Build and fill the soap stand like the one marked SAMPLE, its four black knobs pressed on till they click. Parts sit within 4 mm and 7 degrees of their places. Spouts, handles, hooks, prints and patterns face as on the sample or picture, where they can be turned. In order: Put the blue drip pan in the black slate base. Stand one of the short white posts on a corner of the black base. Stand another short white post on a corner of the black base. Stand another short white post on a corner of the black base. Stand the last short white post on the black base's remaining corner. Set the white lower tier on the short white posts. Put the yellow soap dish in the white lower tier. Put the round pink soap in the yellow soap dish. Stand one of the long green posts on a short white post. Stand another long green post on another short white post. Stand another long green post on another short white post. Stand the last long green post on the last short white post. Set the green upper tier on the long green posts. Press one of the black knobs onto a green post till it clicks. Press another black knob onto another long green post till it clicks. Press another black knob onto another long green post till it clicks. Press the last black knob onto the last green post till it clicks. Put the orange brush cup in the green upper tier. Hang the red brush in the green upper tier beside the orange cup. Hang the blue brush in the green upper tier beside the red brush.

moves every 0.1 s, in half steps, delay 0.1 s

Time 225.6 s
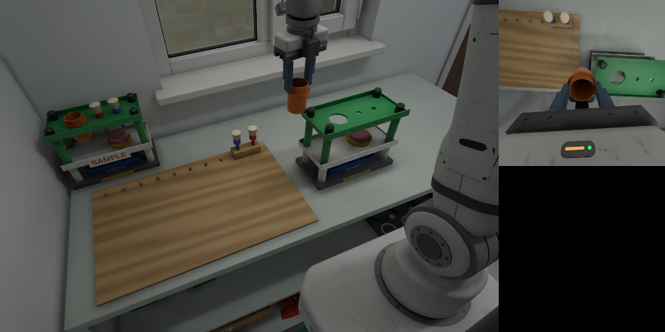C544 R524595415500600500586500551048e564505337

R613506524500516498500
R601524522500514498500
R585546517500512500500
R557554511500508500500
R528546506
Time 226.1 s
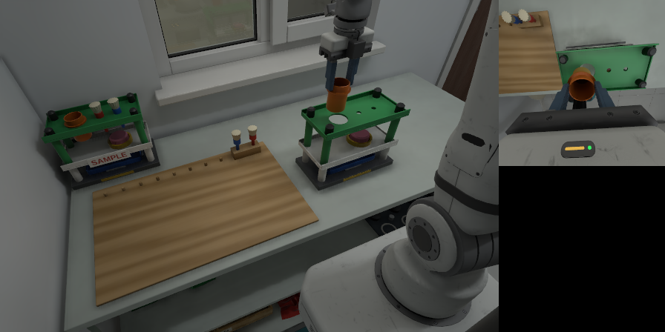C544 R552600421499600499592501539048e570505338

R508528504
hold
R500502500
hold
hold
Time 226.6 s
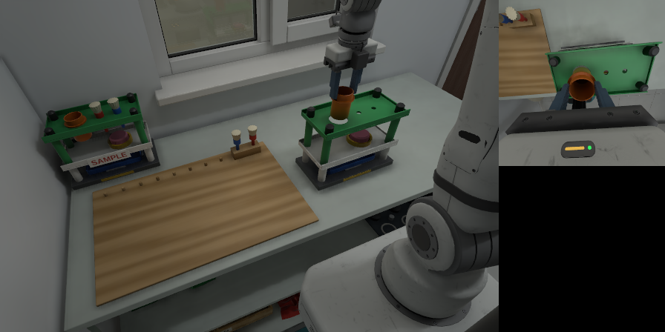C544 R555605422500600500592500538048e570506340

hold
R498502500
R498506498500500498500
R498510498
R498512498
R500512500
R500512500
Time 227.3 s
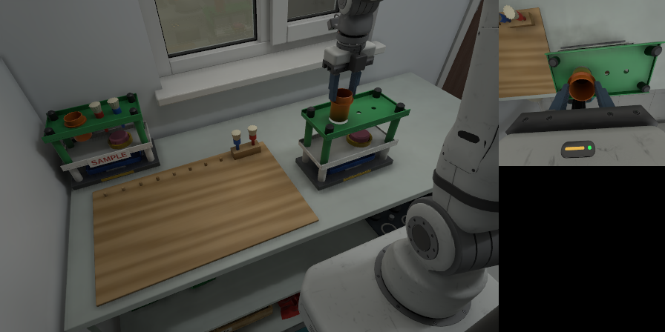C544 R554607422501600500593499538048e570506341

R500512500
R500512500
R500512500
R500512500
R500512500
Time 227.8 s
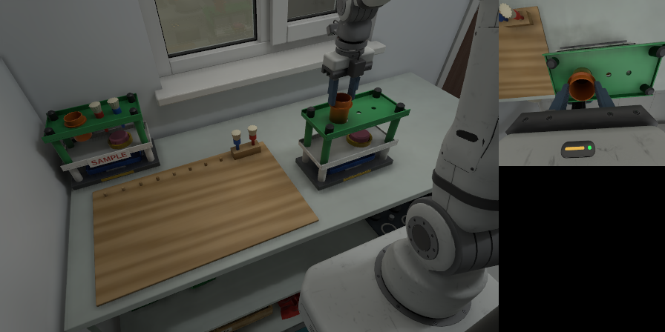C544 R554610422501600500593499538048e570506343

R500512500
R500510500
R500510498
R500512498
R500512500
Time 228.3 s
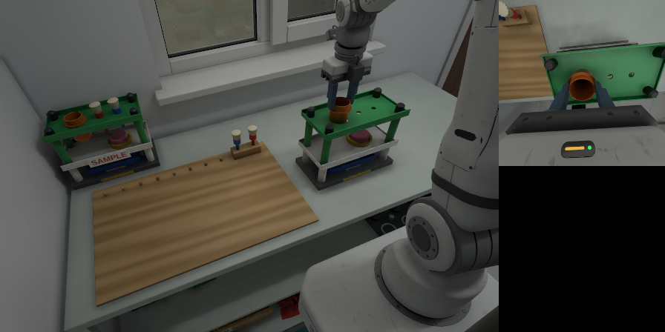C544 R554613422501600500593499538048e569507344

R500512502
R502512500
R502512498
R500510500
R500510500
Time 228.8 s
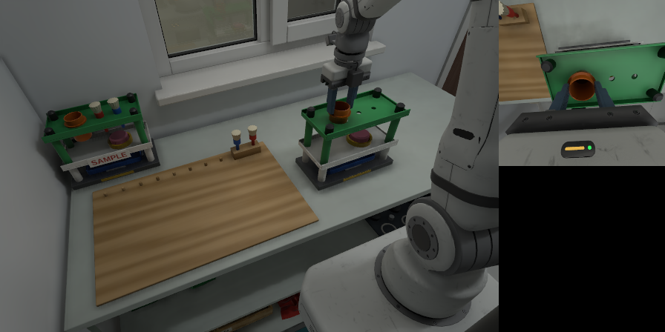C544 R554616422501600500592499538048e569507346

R500512500
R500512500
R500512500
R500512500
R500512500
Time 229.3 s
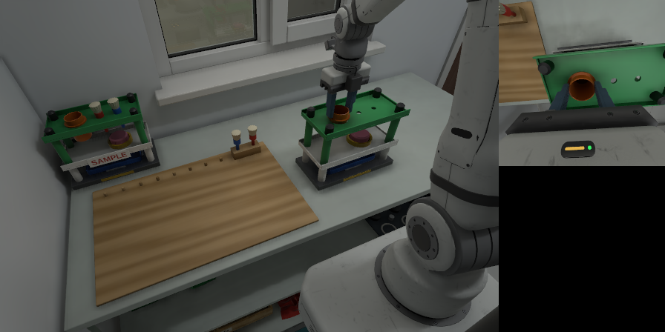C544 R554620422501600500593499538048e569508348

R500510500
R500510500
R500500500
hold
hold
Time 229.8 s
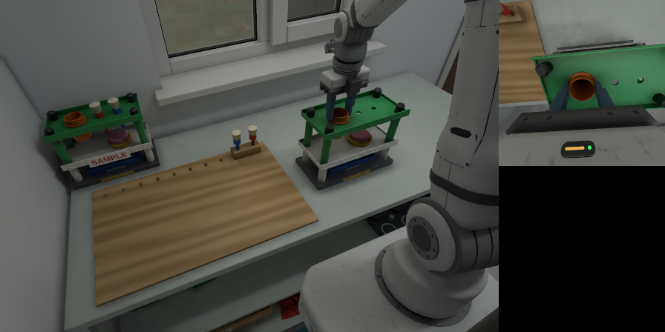C544 R554622422501600500593500538048e569508349

hold
hold
hold
R500500500500500500511
hold
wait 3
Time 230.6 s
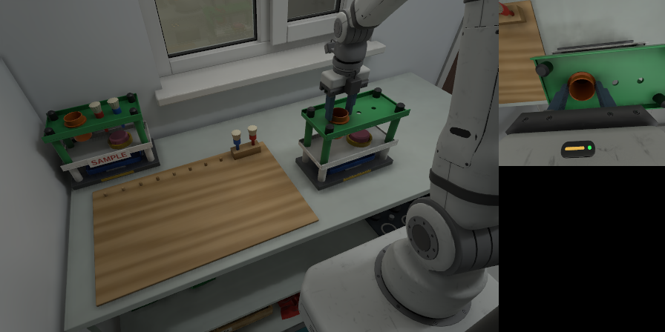C544 R554622422501600500593500538056e569508349

hold
R496478500502500500500
R488456505504498500500
R465442514508490504500
R437444526512482507483
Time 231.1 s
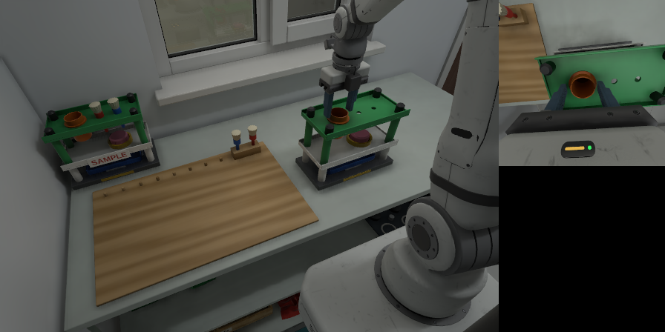C544 R553618423501600501592499538059e569507346

R416462535519476509500
R404482537521474511500
R398500540521472513500
R396512542521472515500
R396522540521472517500
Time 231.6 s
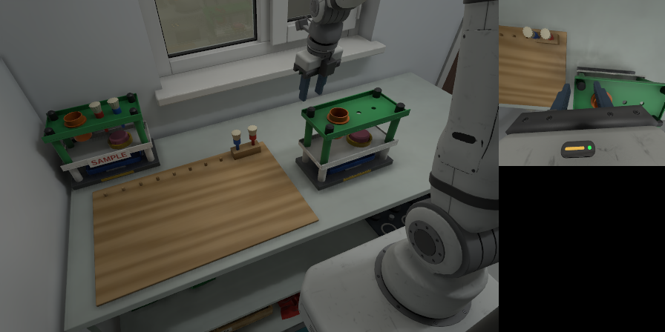C544 R532610430491599515583499556042e565507345

R398528538521472519500
R402540535519472519500
R408552535517474517500
R418568531513478515500
R433580526511482513500
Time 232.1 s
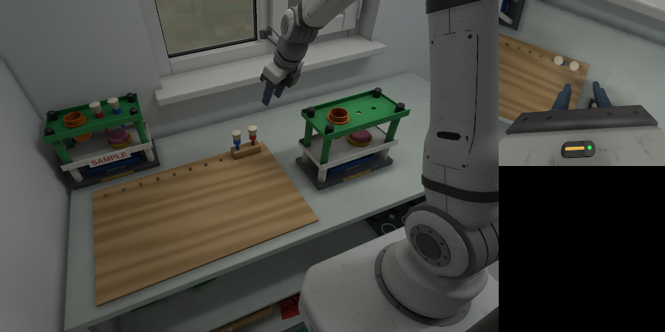C544 R507618439472592526567500574042e557512354

R455588517509488510500
R472584510506492506500
R488564503
R496542502
R500520500500500502500
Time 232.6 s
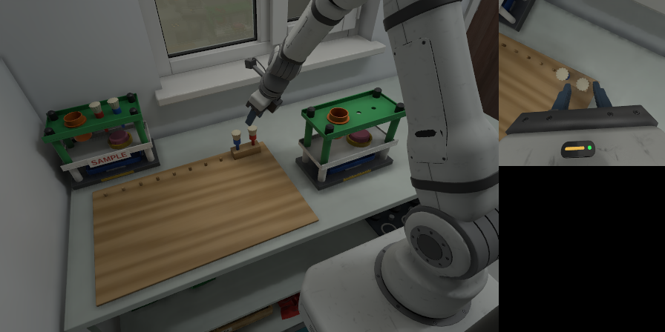C544 R495638443463589528559499581042e549521367

hold
hold
hold
hold
R500516502
R500534504
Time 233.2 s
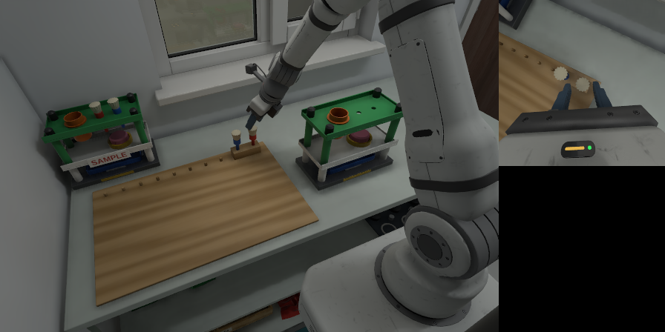C544 R495640443462588528559500581042e548522369

R500550504
R500554502
R502546498
R502532498
R500516498
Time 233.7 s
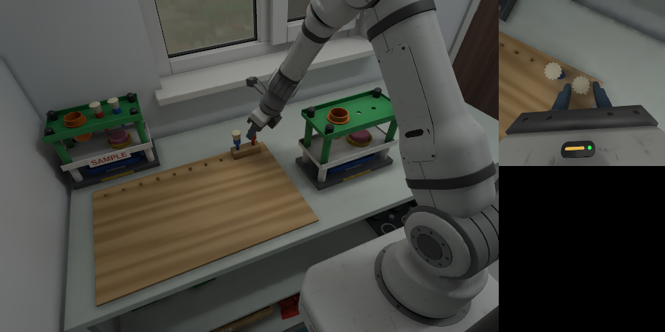C544 R495651443462588528559500581042e545527375

hold
R500500500
hold
R500500500500500500473
R500500500
hold
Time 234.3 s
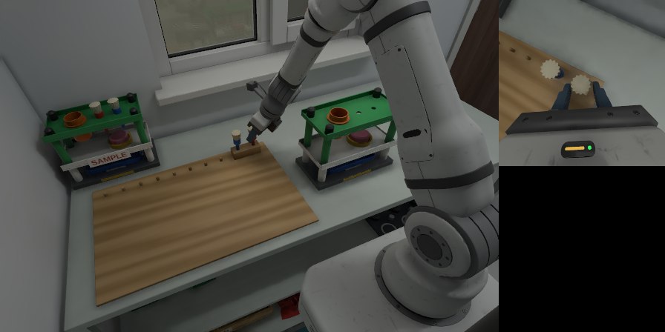C544 R495653443462588528559500581037e545528376

hold
hold
hold
R500496500
R500486500
R500472500
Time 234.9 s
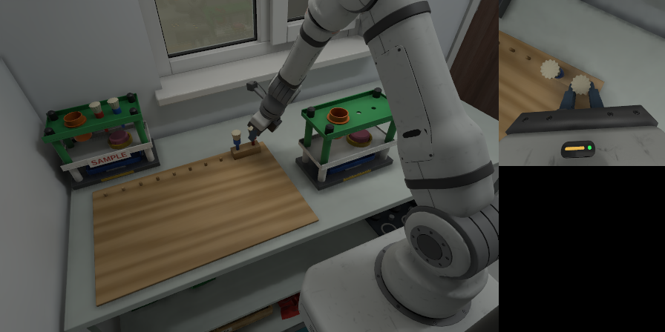C544 R495653443462588528559500581023e545528376

R500456500
R500442500500500500490
R504422498
R508406498
R520396495500504500500
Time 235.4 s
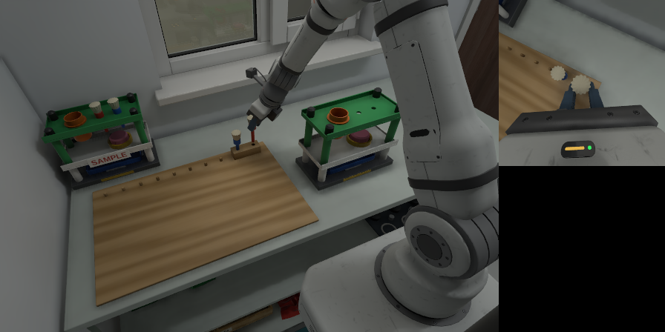C544 R495643443462588528559500581023e548522370

R530394494500508500500
R545398489500510500500
R559406487500512500500
R575420482500516500500
R587430479500518500500
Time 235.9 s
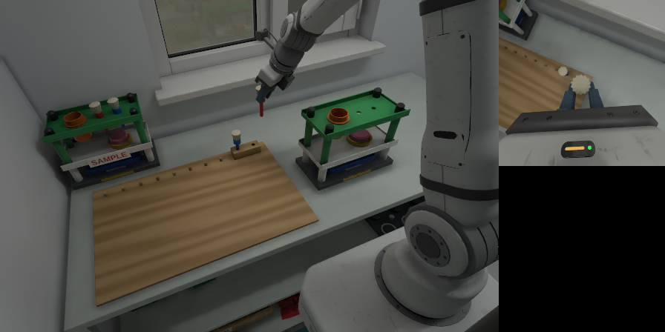C544 R505615441464588531564500577023e558511353

R597444479500520500500
R603456476498522500500
R607470476500524500500
R609478474500524498500
R611484474500524498500
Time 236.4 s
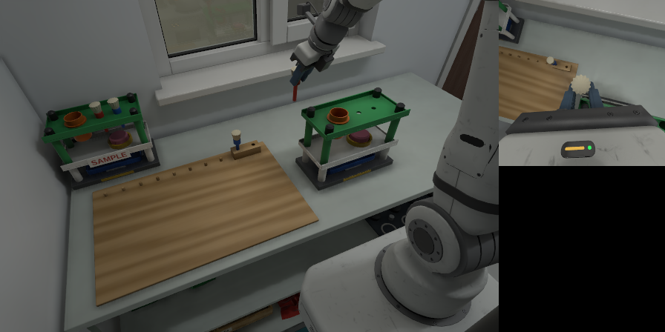C544 R527602437469588536576501565023e569505336

R611486474500524500500
R613492474500524500500
R611500474500524498500
R601514478500522498500
R583526481500518500500
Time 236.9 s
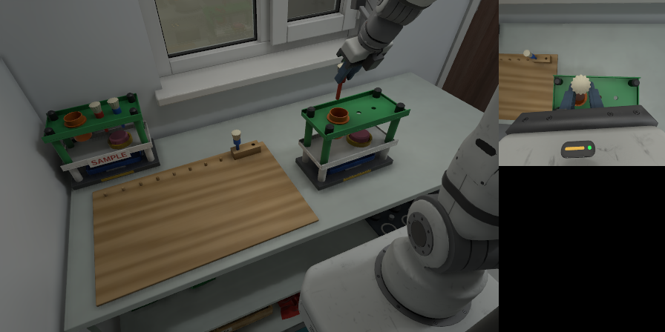C544 R555598431477588542588500548023e575503323

R553530489500512500500
R526528495
R508518500500502498500
hold
hold
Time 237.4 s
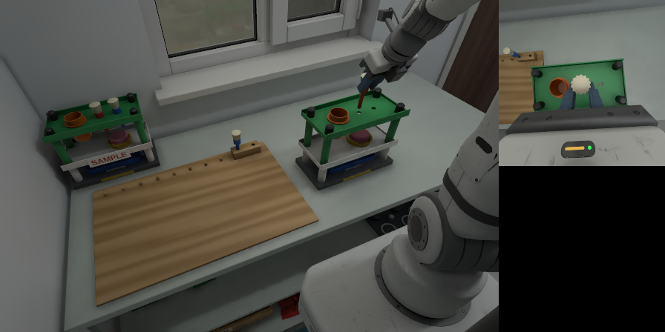C544 R570605428482588544593500538023e575503323

hold
hold
R500502500
R502506500
R502510500
R502512500
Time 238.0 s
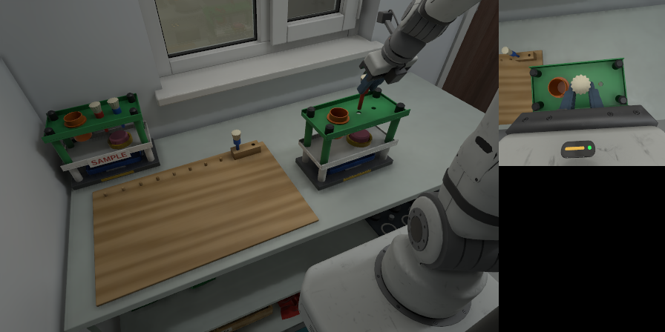C544 R570606428482588544593500538023e575503324

R500512500
R500512500
R500512500
R500512500
R500512500
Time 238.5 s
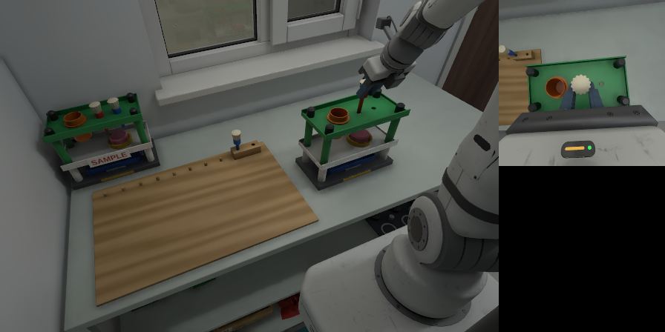C544 R570609428482588544593500538023e576503326

R500512500
R500512500498500500500
R500512500
R500512500
R500512498
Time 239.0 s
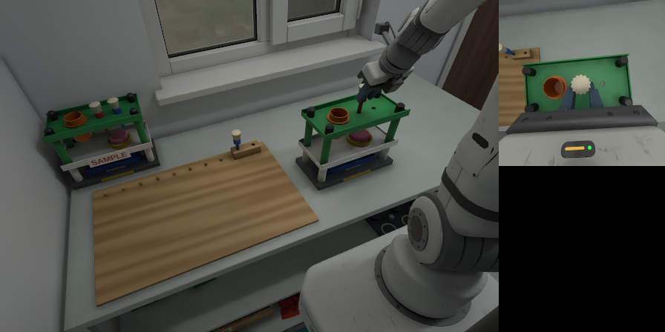C544 R570612428482588543593500538023e576503328

R500510500
R500510500
R500512500
R500512500
R500512500
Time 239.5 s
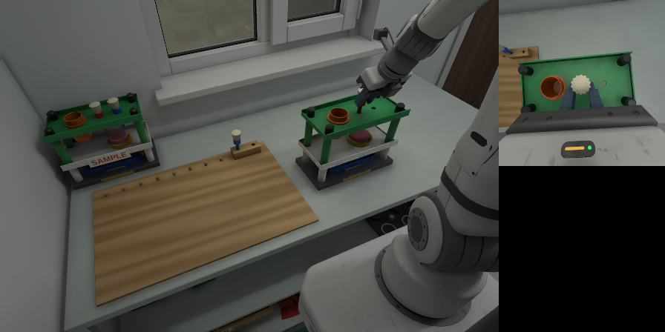C544 R570615428482588544593500538023e576504330

R500512500
R500512500
R500512500
R500512500
R500512498
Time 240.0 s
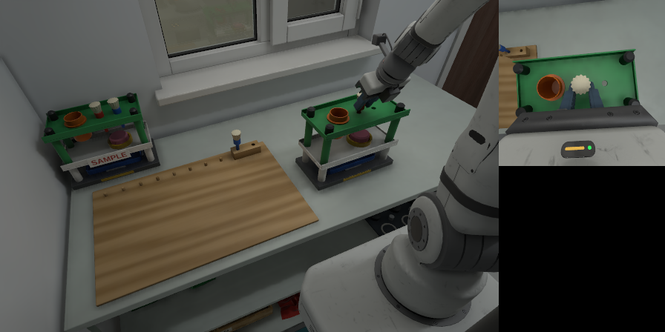C544 R570618428482588544593500538023e576504333

R500512498
R500512500
R500510500
R500510500
R500512500
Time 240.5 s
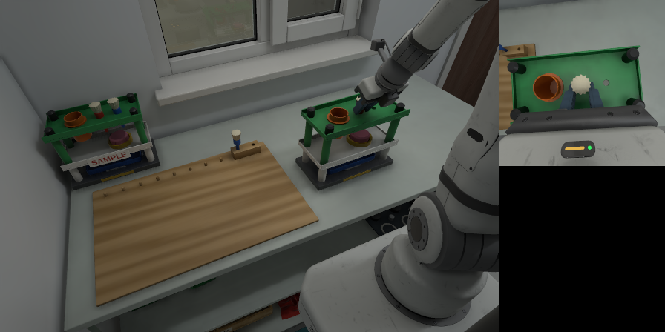C544 R570621428482588543593500538023e576504335

R500510500
R500500500
hold
hold
hold
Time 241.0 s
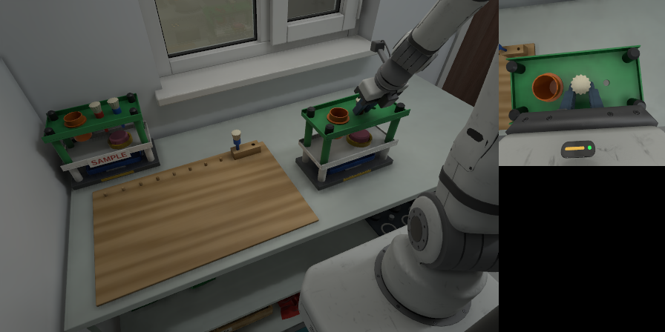C544 R570622428482588544593500538022e576504336

hold
hold
R500500500500500500512
hold
hold
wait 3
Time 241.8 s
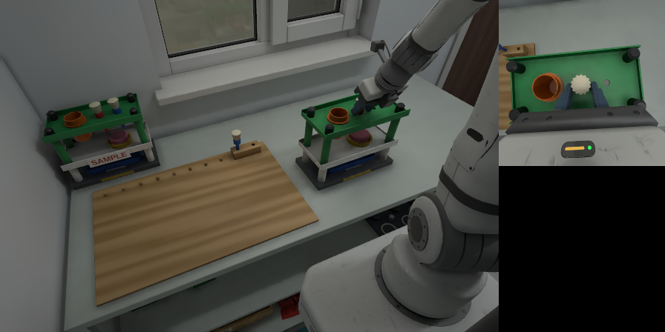C544 R570622428482588544593500538034e576504336

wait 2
R500474500
R500446502
R498414500
R490404501500502500500
R468420506500504500500
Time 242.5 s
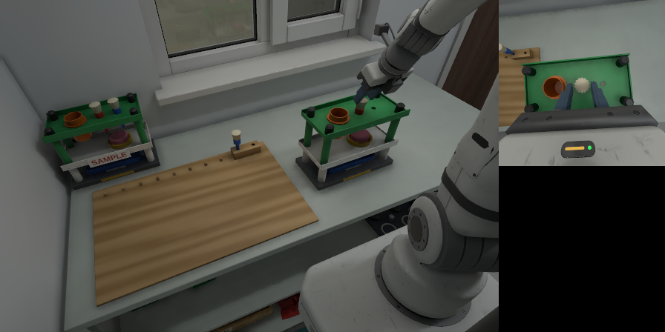C544 R570612428482588544593500538034e576503329

R440452509500506500508
R415492513500506500500
R397518516500508500500
R389534514500510500500
R387536516500512502500
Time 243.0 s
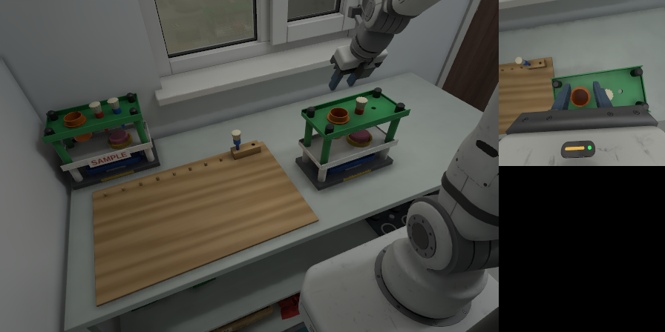C544 R551603430485588545595499532042e574503324

R387536514500510502500
R387534514500510502500
R387536514500510500500
R389536516500510502500
R389536516500510502500
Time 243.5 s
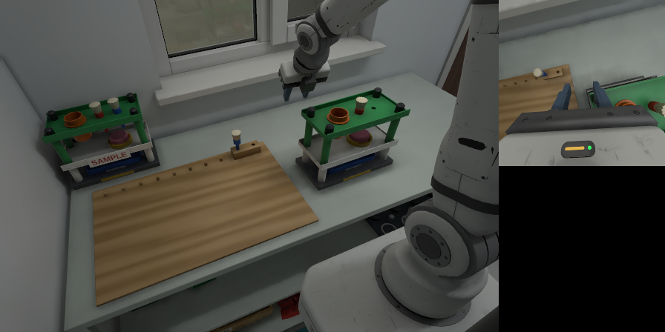C544 R522612433490588546597499523042e565505338

R389534516500512502500
R387534514500512500500
R389536514500510500500
R395544514502510502500
R405554513502508502500
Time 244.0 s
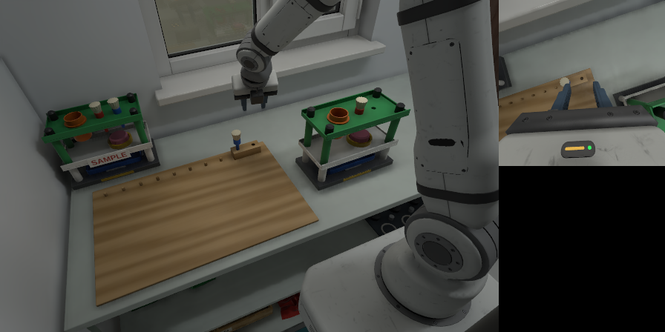C544 R494622436494588546599499514042e547513351

R434572508500506502500
R466580504
R492566500
R500542500
R502518498
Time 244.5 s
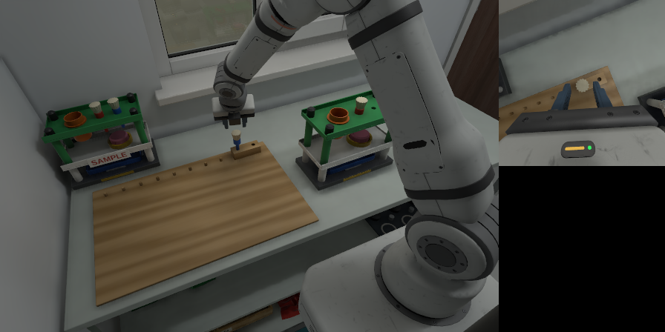C544 R482638438495588547600500510042e533523361

hold
hold
R500500500
hold
hold
hold
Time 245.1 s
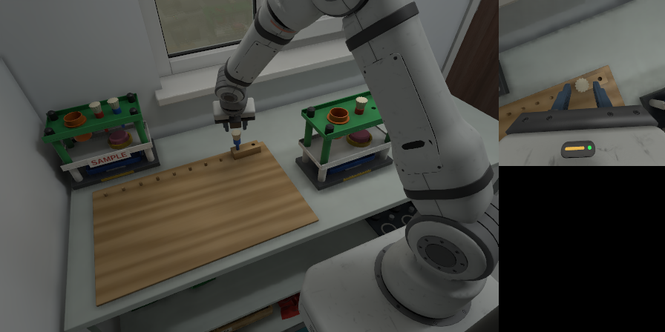C544 R482640437495588547599500510042e532524362

R500516500
R500534500
R500552500
R500554500
R500546498
R500532500
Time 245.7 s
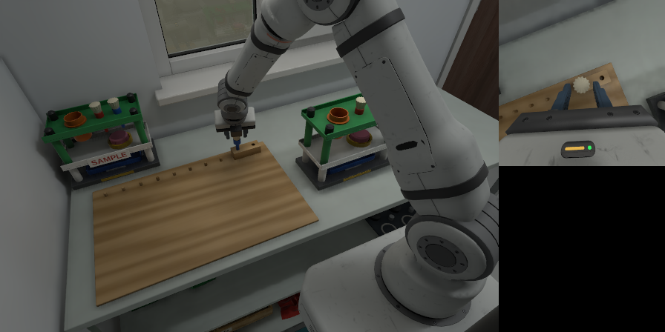C544 R482649437495588547599500510042e529528365

R500518500
R500506500
hold
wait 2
R500500500500500498473
hold
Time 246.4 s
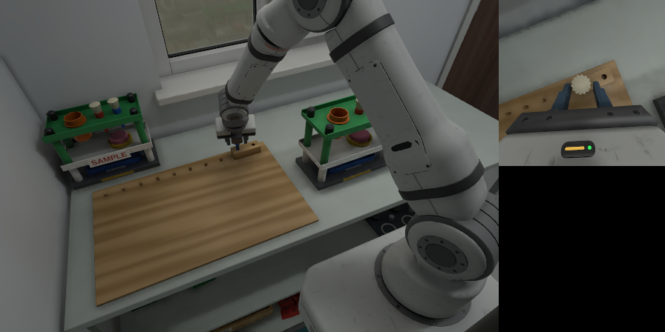C544 R482654437495588547599500510042e527531367

hold
hold
hold
hold
R500496500
R500486500500500500490
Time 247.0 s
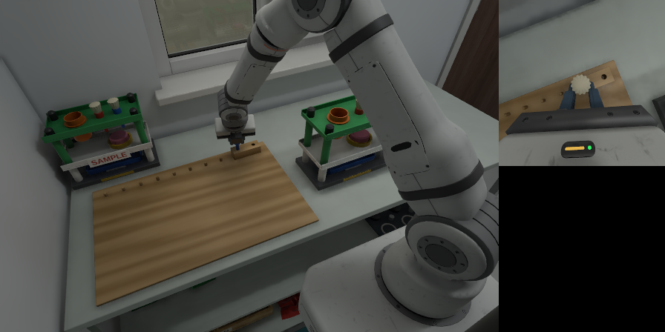C544 R482654437496588547599499510023e527531367

R500472500
R500456500
R500442500
R502422500
R504404500
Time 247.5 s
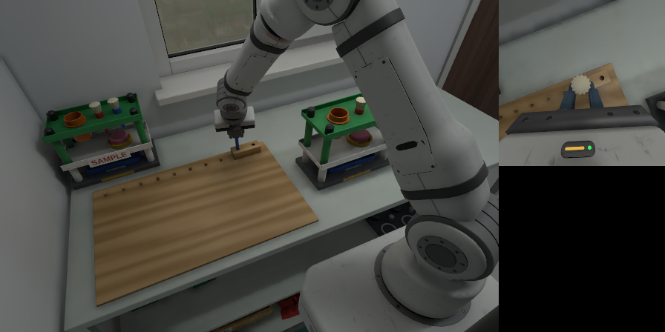C544 R482647438496588547599499510022e530527364

R512392499
R524392499500498500500
R544400498500496500500
R564412494500494500500
R584432493500494500500
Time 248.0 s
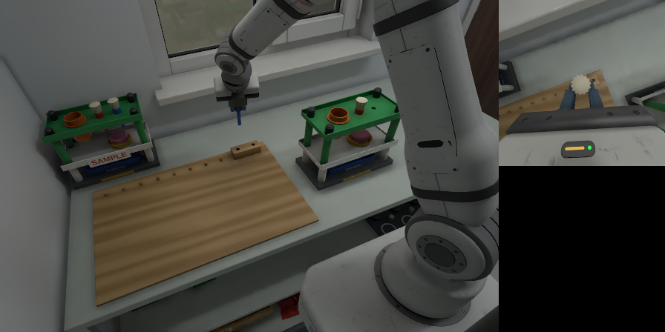C544 R487620437495588547599500512022e542516353

R598450493500492500500
R606464492500492500500
R610468492500492500500
R610470492500492498500
R608470492500492498500
